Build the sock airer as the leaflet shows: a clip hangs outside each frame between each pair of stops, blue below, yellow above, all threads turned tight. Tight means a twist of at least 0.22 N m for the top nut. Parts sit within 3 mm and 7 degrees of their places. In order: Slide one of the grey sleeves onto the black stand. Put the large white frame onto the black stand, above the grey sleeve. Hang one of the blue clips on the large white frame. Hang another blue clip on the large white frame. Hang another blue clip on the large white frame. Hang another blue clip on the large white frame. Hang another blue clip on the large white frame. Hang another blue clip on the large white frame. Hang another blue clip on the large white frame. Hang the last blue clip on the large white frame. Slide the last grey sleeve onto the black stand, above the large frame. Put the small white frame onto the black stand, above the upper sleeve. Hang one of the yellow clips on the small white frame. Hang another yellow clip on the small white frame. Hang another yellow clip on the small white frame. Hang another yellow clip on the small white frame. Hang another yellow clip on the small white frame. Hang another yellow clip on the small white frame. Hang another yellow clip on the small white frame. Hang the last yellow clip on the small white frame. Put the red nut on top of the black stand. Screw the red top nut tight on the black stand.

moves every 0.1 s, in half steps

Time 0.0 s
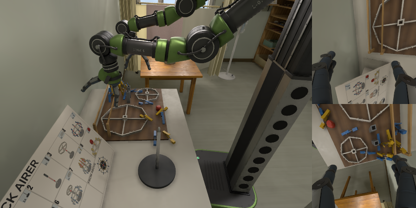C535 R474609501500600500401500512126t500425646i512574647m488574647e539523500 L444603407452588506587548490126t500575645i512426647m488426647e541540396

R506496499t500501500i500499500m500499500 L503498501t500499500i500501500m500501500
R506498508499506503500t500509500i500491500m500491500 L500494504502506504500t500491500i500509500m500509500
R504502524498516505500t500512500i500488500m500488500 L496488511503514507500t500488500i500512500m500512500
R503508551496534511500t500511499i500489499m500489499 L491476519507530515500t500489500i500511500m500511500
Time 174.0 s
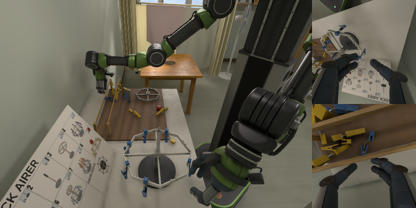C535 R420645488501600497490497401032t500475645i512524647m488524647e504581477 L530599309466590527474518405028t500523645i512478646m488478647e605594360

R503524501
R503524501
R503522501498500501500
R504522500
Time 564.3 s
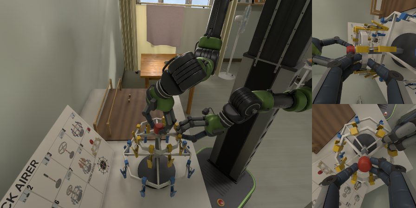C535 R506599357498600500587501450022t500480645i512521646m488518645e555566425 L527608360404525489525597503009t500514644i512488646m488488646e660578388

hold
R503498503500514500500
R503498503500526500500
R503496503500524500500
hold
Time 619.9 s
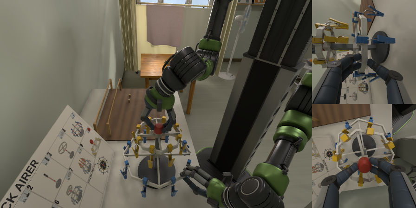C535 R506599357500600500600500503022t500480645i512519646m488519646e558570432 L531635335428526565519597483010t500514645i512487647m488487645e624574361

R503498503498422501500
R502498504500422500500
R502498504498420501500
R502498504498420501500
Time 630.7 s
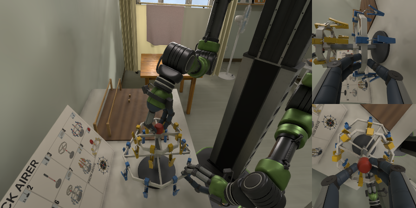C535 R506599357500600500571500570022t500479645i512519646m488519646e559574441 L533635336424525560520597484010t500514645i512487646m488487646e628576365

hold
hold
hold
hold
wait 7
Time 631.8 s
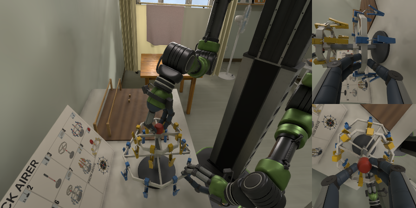C535 R506599357500600500571500570022t500479645i512519646m488519646e559574441 L533635336424525560520597484010t500514645i512487646m488487646e628576365

hold
hold
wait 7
Rt500521492m500481492
hold
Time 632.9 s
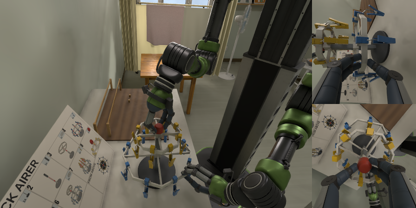C535 R506599357500600500571500570022t500479645i512519646m488519646e559574441 L533635336424525560520597484010t500514645i512487646m488487646e628576365

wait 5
Lt500489496m500507498
Lt500495498i500505498m500504499
Lt500501500i500499500m500500499
Lt500502500i500498500m500499500
Lt500503500i500497500m500497500
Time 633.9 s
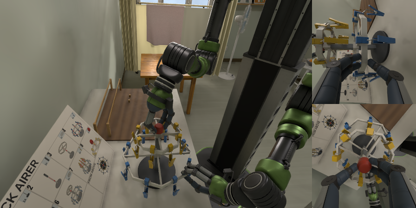C535 R506599357500600500571500570022t500479645i512519646m488518646e559574441 L533635336424526560520597484013t500516645i512485647m488485646e628576365

Lt500503500i500496500m500496500
Lt500508500i500491500m500491500
Lt500508500
Li500494500m500494501
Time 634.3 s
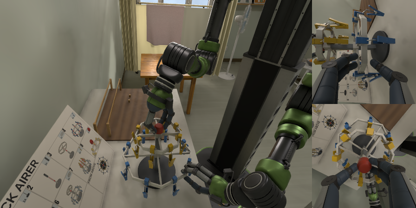C535 R506599357500600500571500570022t500479645i512519646m488518646e559574441 L533635336424526560520597484028t500523645i512478647m488478646e628576365

hold
hold
L507496497t500501500m500499500
L516494491
L524482485
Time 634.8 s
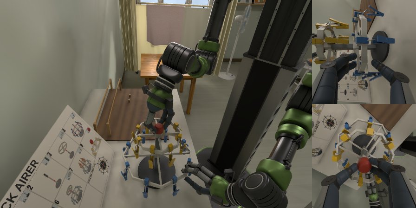C535 R506599357500600500571500570022t500479645i512519646m488518646e559574441 L534635336424526560520597484033t500526645i512475647m488475647e628576365

L529464481
L516434493500498500500
L495404509
L474384529500498500500
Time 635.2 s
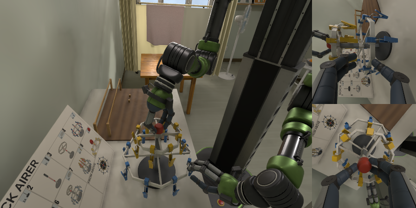C535 R506599357500600500571500570022t500479645i512519646m488518646e559574441 L536626334424526559520597484034t500526645i512475647m488475647e631577368

L459378540500498500500
L454402545
L453438543
L457474537
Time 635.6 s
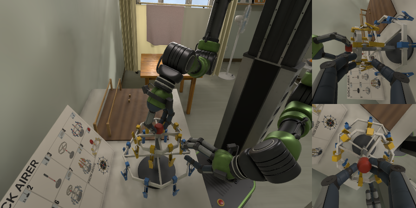C535 R506599357500600500571500570022t500479645i512519645m488518646e559574441 L529608340423527558521596484034t500526645i512475647m488475647e631577370

L462494532
L471504524
L481504517
hold
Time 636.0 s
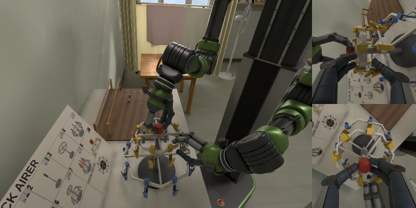C535 R506599357500600500571500570022t500479645i512519646m488518646e559574441 L523608345423526559521597484034t500526645i512475647m488475647e629577370

L496500506
hold
hold
hold
L503496501t500496500i500505500m500505500
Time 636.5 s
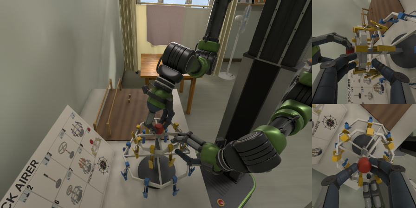C535 R506599357500600500571500570022t500479645i512519646m488518646e559574441 L523608345423526559520597484034t500526645i512475647m488475647e629577370

L503496503500498500500
L503496503t500496500i500505500m500505500
Lt500496500i500505500m500505500
Lt500496500i500505500m500505500
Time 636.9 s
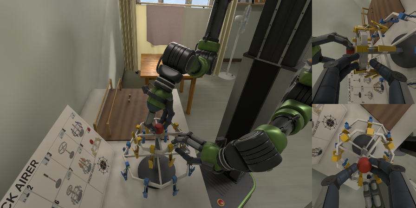C535 R506599357500600500571500570022t500479645i512519646m488518646e559574441 L523608345423526558521597484022t500521645i512482647m488481647e629577371

Lt500496500i500505500m500505500
Lt500496500i500505500m500505500
Lt500496500i500505500m500505500
Lt500496501i500503500m500501500
Lt500501500i500502499m500501499
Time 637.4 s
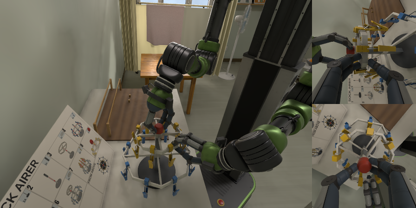C535 R506599357500600500571500570022t500479645i512519646m488518646e559574441 L523608345423526558520597484014t500517645i512486647m488486647e629577371

L500500500500504500500t500496498i500505498m500505498
L497498499500506500500t500491496i500509497m500509497
L497498497500508500500t500488495i500511496m500511496
L496498495500508500500
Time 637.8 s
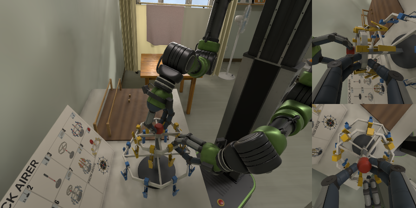C535 R506599357500600500571500570022t500479645i512519645m488518646e559574441 L523608345424526560520597484011t500515645i512487647m488487646e628576369

hold
Li500510496
hold
hold
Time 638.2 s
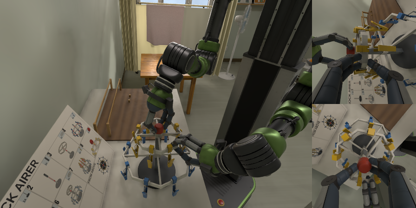C535 R506599357500600500571500570022t500479645i512519645m488518646e559574441 L522608344426525562519597484011t500515645i512487647m488487646e626576368

R502498504500518500500 L503498501
R502498504500536500500 L503498503497498499500
R502498504500550500500
R502498504500554500500
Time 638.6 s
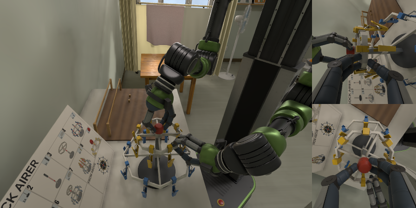C535 R506599357500600500584500555022t500479645i512519645m488518646e559573440 L522608344426526561520597483010t500515645i512487647m488487646e627576369

R502498504500556500500 L503500503500498500500
R502498504500556500500
R502498504501556502500
R502498504501552502500
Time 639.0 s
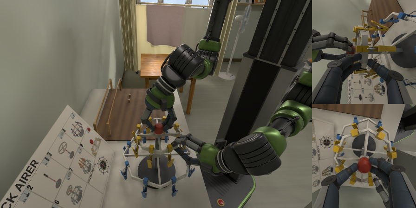C535 R506599357500600500597500525022t500479645i512519645m488518646e559572436 L522608344425526561520597484010t500515645i512487647m488487646e627576369

R502498504501542502500
R501498502500532500500
R501498502500524500500
R502498504500520500500
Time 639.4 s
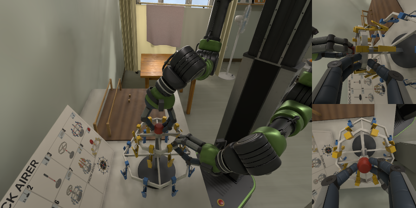C535 R506599358500600500600500508022t500479645i512519645m488519646e558571434 L522608344425526561520597484010t500515645i512487647m488487646e627576369

R502498504500518500500
R502498504500520500500
R501498502500520500500
R501498502500520500500
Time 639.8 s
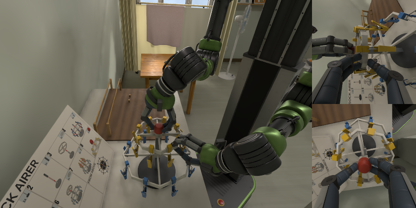C535 R506599358500600500600500495022t500479645i512519645m488519646e558570432 L522608344425526561520597484010t500515645i512487647m488487646e627576369

R501498502500520500500
R502498504500520500500
R502498504500520500500
R502498504500520500500
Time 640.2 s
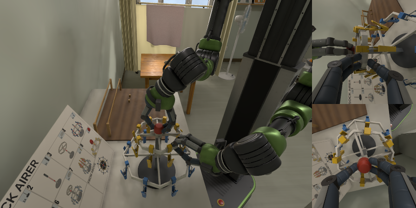C535 R506599358500600500599500485022t500479645i512519645m488519646e557570431 L522608344425526561520597484010t500515645i512487647m488487646e627576369

R501498502500520500500
R503498501500520500500 L503498503
R503498501500520500500
R501498502500498500500 L501498502
